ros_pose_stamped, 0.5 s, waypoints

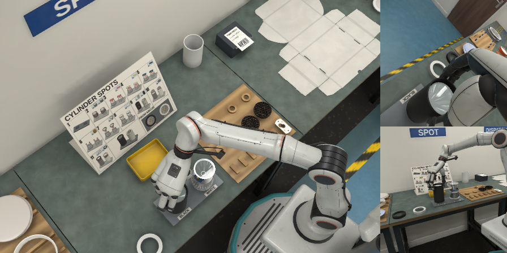R 504 328 141, 2 0 -100, -23 97 0, 88, tips 22 11 177, 33 121 178, 9 121 178, -14 57 94, -30 55 84. Base. Camera 214 678 1566, 26 -36 -89, -76 -65 4
pose: {position: {x: 0.5042, y: 0.3278, z: 0.1414}, orientation: {x: -0.118, y: 0.993, z: 0.000, w: 0.010}}
gripper: {position: 0.0883}
thumb: {thumb_x: 0.0218, thumb_y: 0.0112, thumb_z: 0.1770}
index: {index_x: 0.0335, index_y: 0.1205, index_z: 0.1784}
middle: {middle_x: 0.0089, middle_y: 0.1211, middle_z: 0.1780}
ring: {ring_x: -0.0140, ring_y: 0.0574, ring_z: 0.0938}
little: {little_x: -0.0301, little_y: 0.0554, little_z: 0.0843}
base: {forward: 0.0000, left: 0.0000, turn_left: 0.000}

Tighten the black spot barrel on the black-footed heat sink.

pose: {position: {x: 0.5039, y: 0.3284, z: 0.1402}, orientation: {x: -0.391, y: 0.920, z: 0.000, w: -0.002}}
gripper: {position: 0.0693}
thumb: {thumb_x: 0.0213, thumb_y: 0.0216, thumb_z: 0.1770}
index: {index_x: 0.0335, index_y: 0.1102, index_z: 0.1784}
middle: {middle_x: 0.0089, middle_y: 0.1100, middle_z: 0.1780}
ring: {ring_x: -0.0140, ring_y: 0.0570, ring_z: 0.0934}
little: {little_x: -0.0300, little_y: 0.0556, little_z: 0.0838}
